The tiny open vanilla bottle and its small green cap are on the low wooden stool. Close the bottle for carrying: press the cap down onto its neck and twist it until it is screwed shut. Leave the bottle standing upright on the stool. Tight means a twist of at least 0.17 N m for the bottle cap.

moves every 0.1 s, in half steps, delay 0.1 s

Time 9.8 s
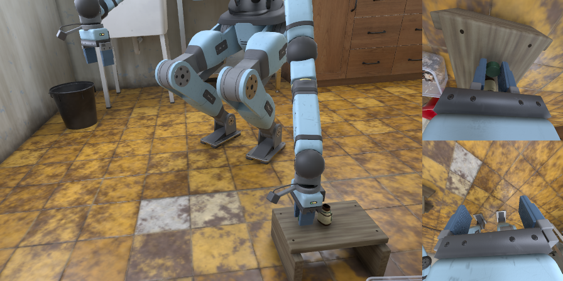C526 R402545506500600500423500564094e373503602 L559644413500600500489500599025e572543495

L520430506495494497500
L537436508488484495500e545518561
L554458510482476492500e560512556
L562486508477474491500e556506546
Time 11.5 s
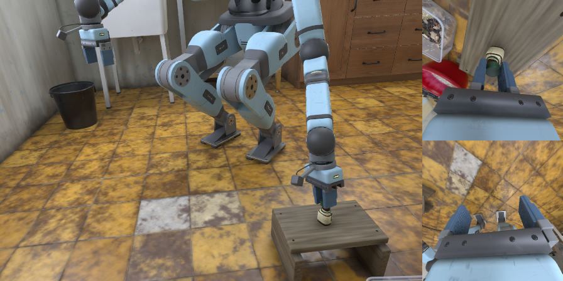C526 R402545506500600500423500564094e373503602 L574634415511597479464524590025e588548514

L505500495502500501500
L504500499507500503500
L500500498512500505500
L497502497516500506500
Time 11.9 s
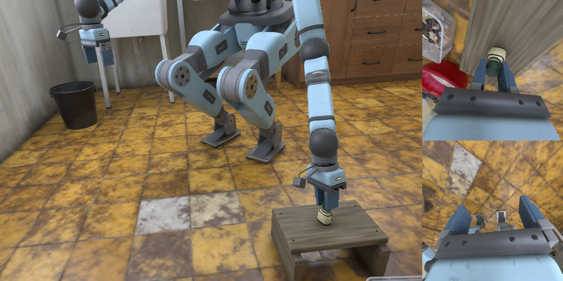C526 R402545506500600500423500564094e373503602 L575635414510598481464521591025e588547512

L500502498516500508500
L502502501516500508500
L502502501516500508500
L498502500514500509500
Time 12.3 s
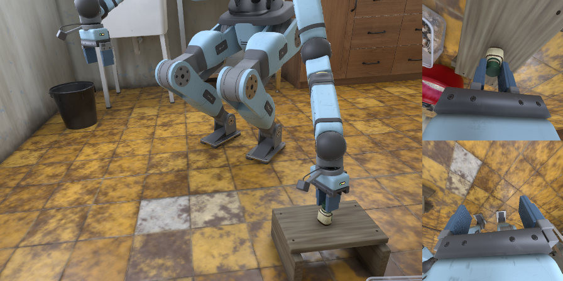C526 R402545506500600500423500564094e373503602 L575635414504600493463508593025e587546506

hold
L499502502
hold
hold
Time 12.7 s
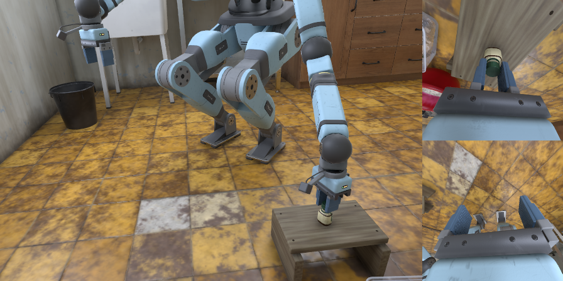C526 R402545506500600500423500564094e373503602 L575636414500600500463500593025e587545504

hold
L500510500502502500500
L500518500502508500500
L500514500500536500500
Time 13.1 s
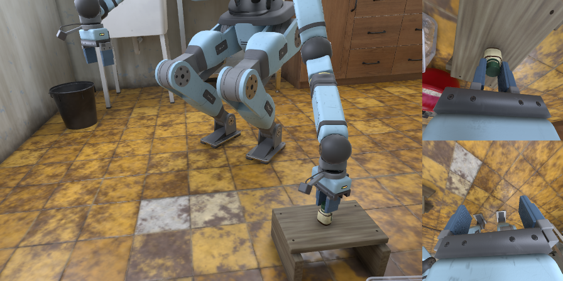C526 R402545506500600500423500564094e373503602 L575636414500600500464500593025e586545503

L500514502498566500500
L500516502500590500500
L500516502500604500500
L500516502500610500500e534484480
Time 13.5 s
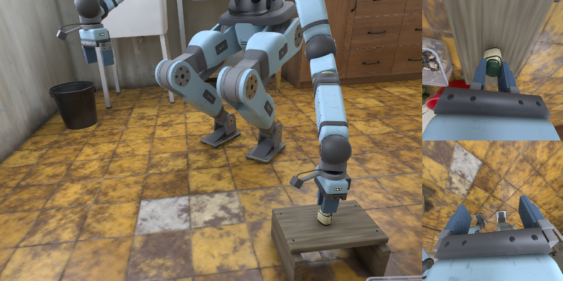C526 R402545506500600500423500564094e373503602 L575636414500600500508500600025e590543501

L500516502500612500500e534482478
L500516502500612500500
L500516502500610500500
L500516502500610500500
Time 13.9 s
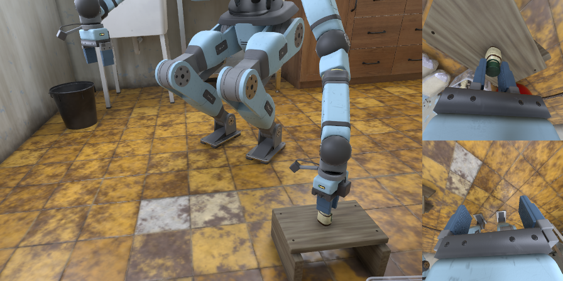C526 R402545506500600500423500564094e373503602 L575637414500600500580500560025e598539496

L500516502500612500500
L501516504498612500500
L501516504498612500500
L501516504500612500500
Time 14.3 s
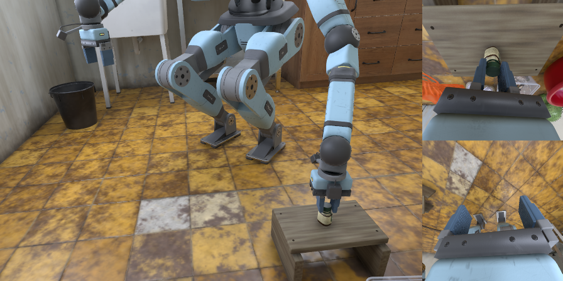C526 R402545506500600500423500564094e373503602 L574637414500600500598500479025e603536492

L500516502500612500500
L501516504500612500500
L501516504500612498500
L501516504498610500500
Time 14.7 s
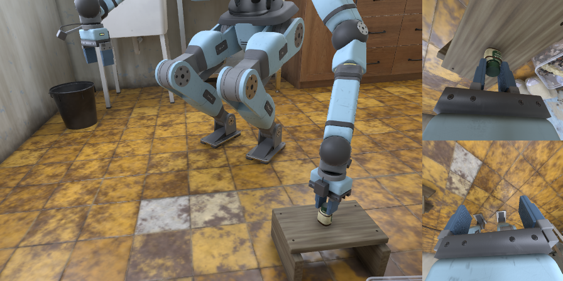C526 R402545506500600500423500564094e373503602 L574637414500600501549501413025e606532488

L501516504500610500500
L501516504500612500500
L501516504500610500500
L501516504498598500500
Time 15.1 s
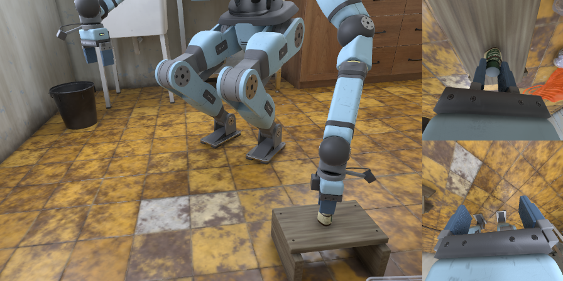C526 R402545506500600500423500564094e373503602 L574637414500600501467500406025e609528484

L501516504498580500500
L501516504500546500500
hold
L501516504500504500500
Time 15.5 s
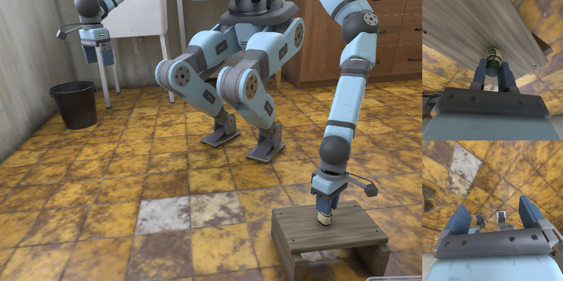C526 R402545506500600500423500564094e373503602 L574637414500600500421500439025e610526481

hold
hold
R533522476488490495500 L499494506
R567544451477478489496 L496468507
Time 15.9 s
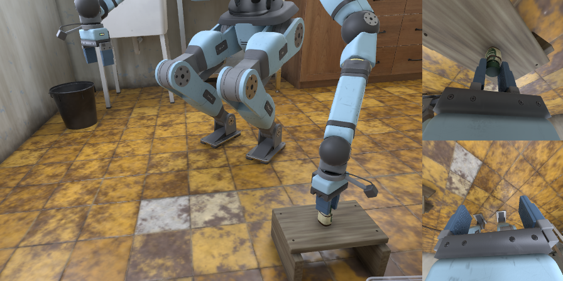C526 R402545506500600500423500564094e373503602 L574637414500600500420500440025e610526481

R586554438470472487500 L484430504500498500500
R596558430466468486493 L477404507500496500500
R609560423459466485500e551544472 L462396515500494500500
R616558419454464486497 L450398522502490500500
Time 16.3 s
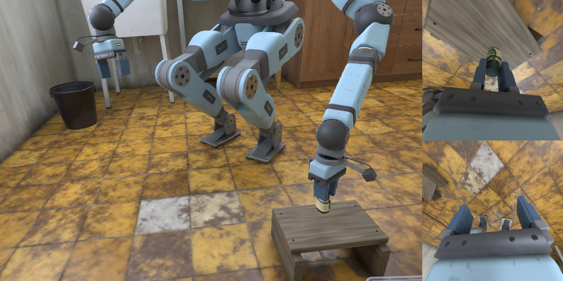C526 R419556493512597480413520545087e381512597 L571623416500600499421500439025e620519481

R620554416448464490500 L440404526502488500500
R624550417445464493496 L431410529502486501500
R625544419441464495500e570542467 L424416534500486502500
R623538421440466498497e571534461 L419422538500486500500
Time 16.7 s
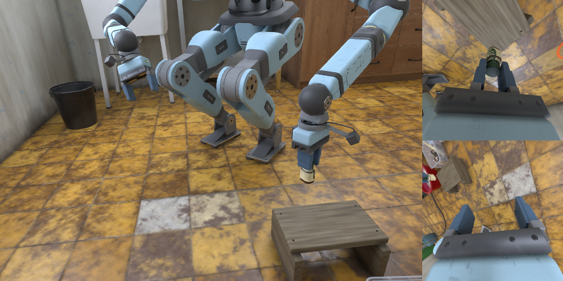C526 R446568475529583452408538509080e396523590 L559602421500600500427500432025e627512480

R626532431440466500500e570526457 L415430541502484500500
R622526444442466499497e558508449 L417438540502486500500
R588516463457476500500e535494455 L439458531500490500500
R549508482475488500500e513488468 L463478519500494502500
